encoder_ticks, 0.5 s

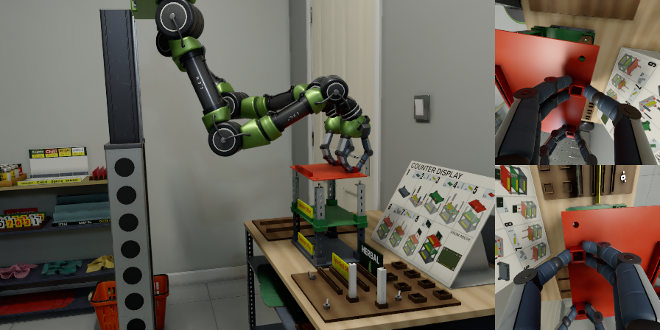R joints 22 15 105 14 -84 161, 560 -387 283, -4 1 -100, -100 -1 4, 14, tips 0 -15 144, 12 15 146, -12 16 147. L joints -45 41 62 -18 -75 -131, 564 -252 285, -12 -15 -98, 99 0 -13, 14, tips 0 15 144, 12 -16 146, -12 -17 147. Torso joints 786. Base. Camera 17 -1551 474, 19 97 -14, 98 -19 -3
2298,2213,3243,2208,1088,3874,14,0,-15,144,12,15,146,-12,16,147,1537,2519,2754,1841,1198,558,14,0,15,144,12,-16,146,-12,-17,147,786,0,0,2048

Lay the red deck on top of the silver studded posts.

2289,2218,3229,2198,1088,3868,0,0,7,134,12,-5,136,-12,-10,134,1542,2517,2746,1850,1203,571,0,0,-7,135,12,7,135,-12,8,135,786,0,0,2048
